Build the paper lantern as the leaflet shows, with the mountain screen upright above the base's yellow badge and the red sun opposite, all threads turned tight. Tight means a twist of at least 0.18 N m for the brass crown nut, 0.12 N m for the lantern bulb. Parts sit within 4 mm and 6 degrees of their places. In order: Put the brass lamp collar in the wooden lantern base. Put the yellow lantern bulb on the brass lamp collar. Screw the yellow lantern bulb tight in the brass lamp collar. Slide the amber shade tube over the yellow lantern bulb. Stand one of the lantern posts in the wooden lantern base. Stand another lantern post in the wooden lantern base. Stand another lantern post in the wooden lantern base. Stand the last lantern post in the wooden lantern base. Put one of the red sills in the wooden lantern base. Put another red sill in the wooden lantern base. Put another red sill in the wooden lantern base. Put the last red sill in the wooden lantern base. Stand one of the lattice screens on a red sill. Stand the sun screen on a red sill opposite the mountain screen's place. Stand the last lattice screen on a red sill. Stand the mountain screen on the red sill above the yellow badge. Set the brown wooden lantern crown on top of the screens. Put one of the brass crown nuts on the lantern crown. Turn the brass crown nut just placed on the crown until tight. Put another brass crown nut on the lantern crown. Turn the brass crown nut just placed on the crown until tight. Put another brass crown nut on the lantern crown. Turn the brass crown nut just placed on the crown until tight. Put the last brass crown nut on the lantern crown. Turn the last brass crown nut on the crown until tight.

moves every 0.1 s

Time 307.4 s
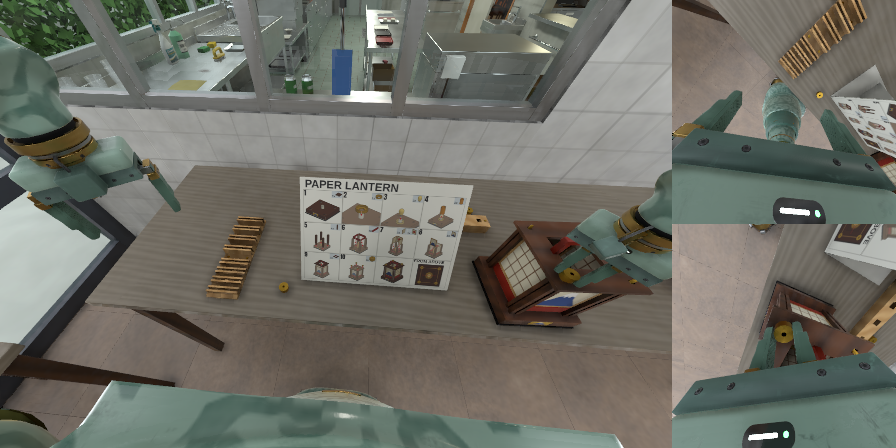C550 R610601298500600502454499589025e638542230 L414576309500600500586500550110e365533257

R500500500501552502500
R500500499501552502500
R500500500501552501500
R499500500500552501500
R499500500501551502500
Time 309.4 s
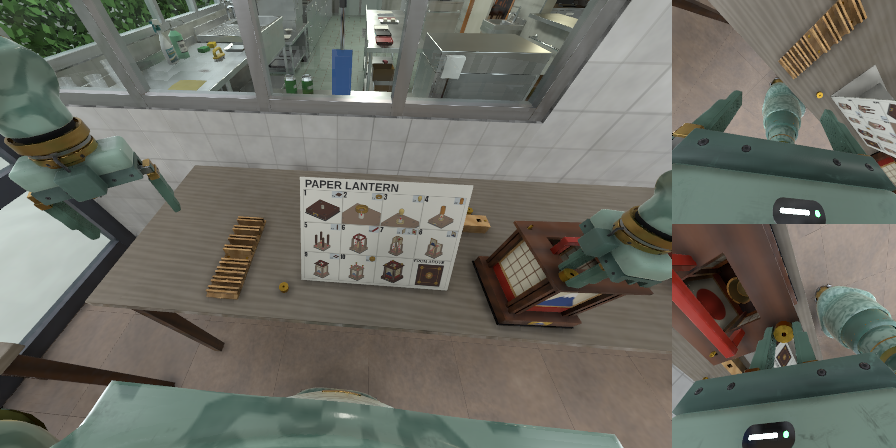C550 R610601297500600502470502405025e638544230 L414576309500600500586500550110e365533257

R500500500501552502500
R500500500500552502500e501497501
R500500500500552501500
R500500500500552501500
R499500500500548502500
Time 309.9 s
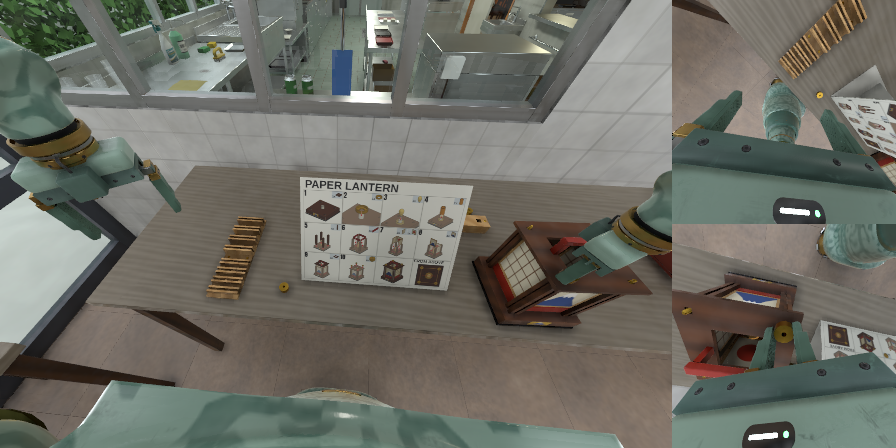C550 R610602298500600502404501472025e638543230 L414576309500600500586500550110e365533257

R499500500501530501500
R500500500500510501500
R500500500
hold
R499500499500497500511
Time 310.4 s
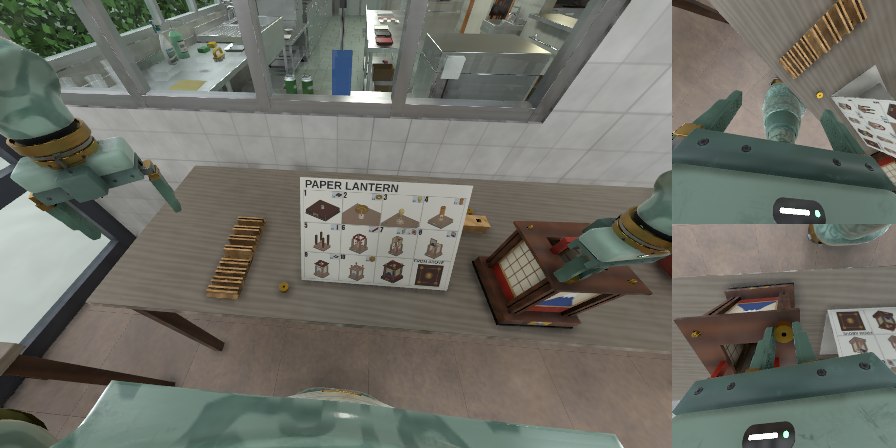C550 R610602298500600502401500488029e638543230 L414576309500600500586500550110e365533257

R499500499500478500500
R500500500500459500500
R501499500500450499500
R500499500500448499500
R500499500500448499500
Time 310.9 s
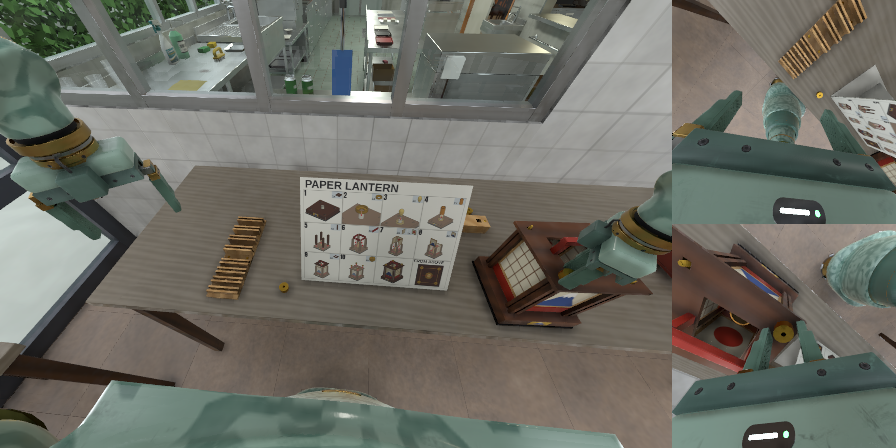C550 R610602298499600502440501420036e638543230 L414576309500600500586500550110e365533257

R500500500500449499500
R500500499500449499500
R500500499500448499500
R500499500500449499500
R500499500500448499500
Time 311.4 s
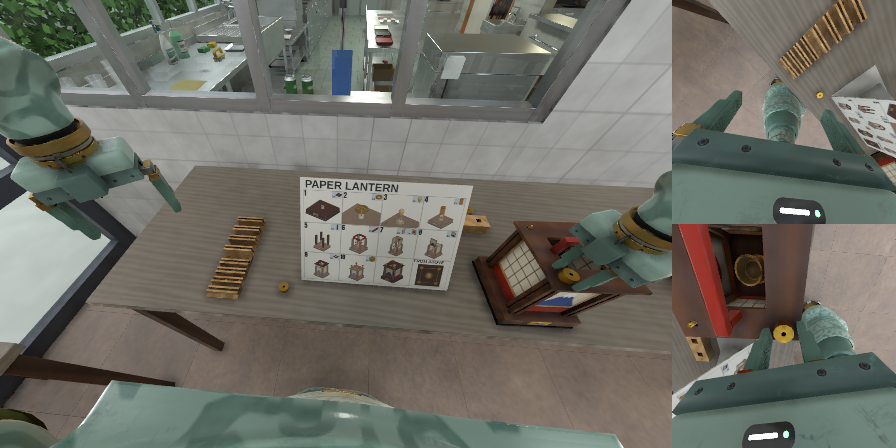C550 R610602298499600502532502405036e638543230 L414576309500600500586500550110e365533257

R500499500500448499500
R500500500500448499500
R500500500501449499500
R500500499500449499500
R500499499500448499500
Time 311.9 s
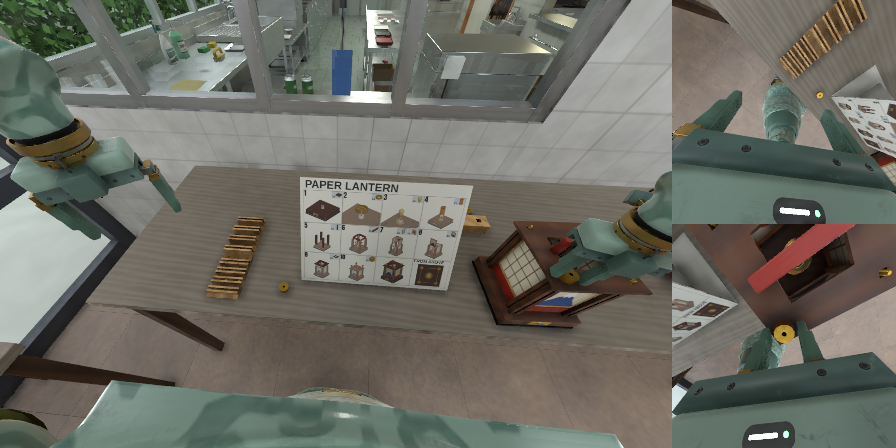C550 R610602298499600502594501465036e638543230 L414576309500600500586500550110e365533257

R500499500500449499500
R500499500500449499500
R500500500500449499500
R500500500500449499500
R500500500500448499500
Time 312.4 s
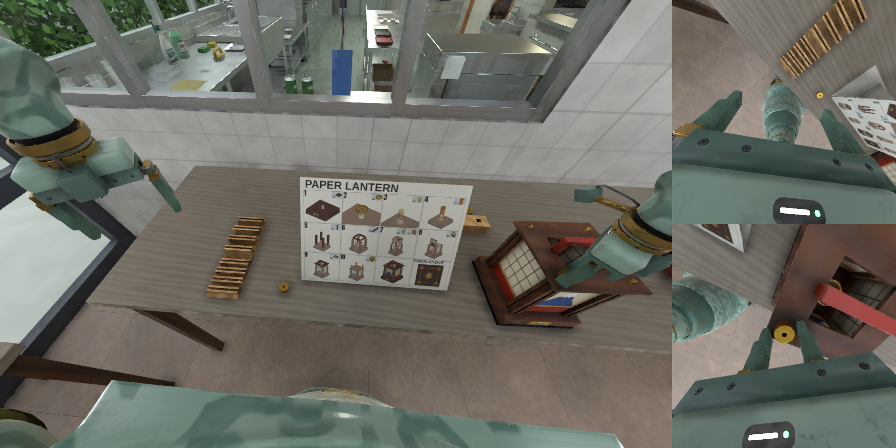C550 R610602298500600502575499566036e638543230 L414576309500600500586500550110e365533257

R500499500500448499500
R500499499500449499500
R500500499500449499500
R500500500500448499500
R500500500500448499500
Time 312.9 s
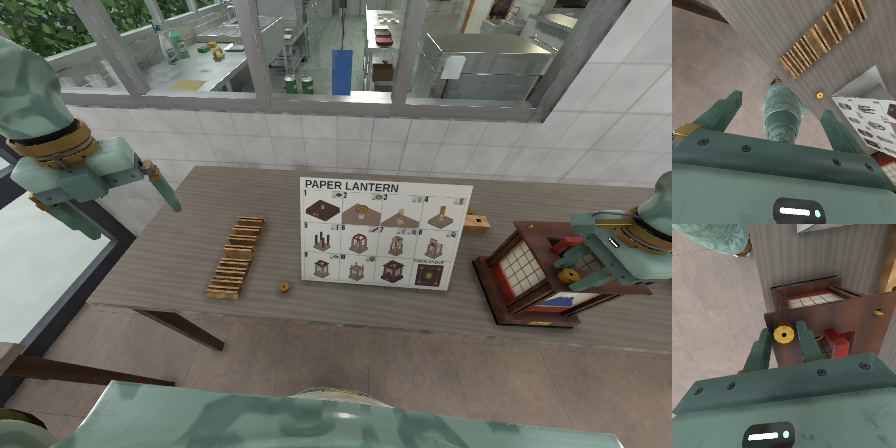C550 R610601298500600502487498599036e638543230 L414576309500600500586500550110e365533257

R500500500500449499500
R500500499500449499500
R500499499500448499500
R500499500500449499500
R500499500500452499500
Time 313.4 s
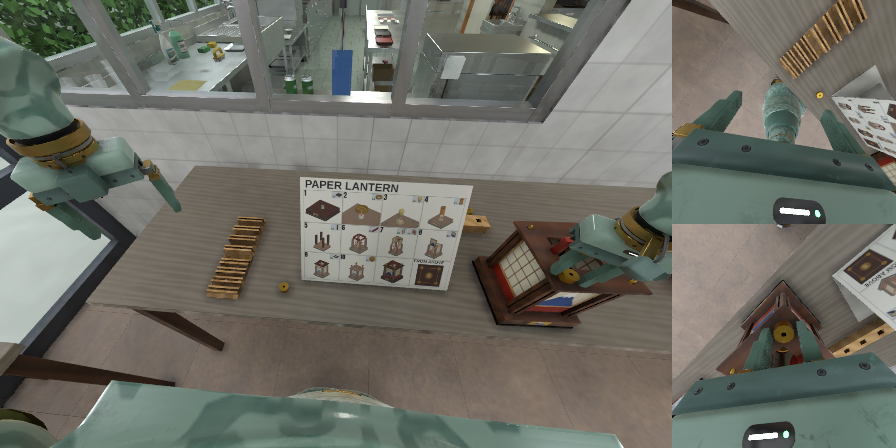C550 R610601298499600502411498546036e638543230 L414576309500600500586500550110e365533257

R500500500500470499500
hold
hold
R500500499500500500500
hold
R500499500500500500482
